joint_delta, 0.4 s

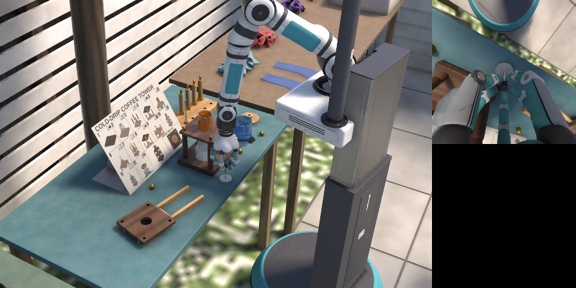R joints -46 48 124 0 8 -31, 329 281 75, 0 0 -100, 24 97 0, 25, tips 0 -21 147, 20 -7 147, 13 17 147, -12 16 147, -20 -6 147. Torso joints 846. Base. Camera -779 1612 1438, 53 -61 -59, -75 -66 0

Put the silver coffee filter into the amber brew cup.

R500500500500500500484t500508500i492503500m495494500r506492500l509502500
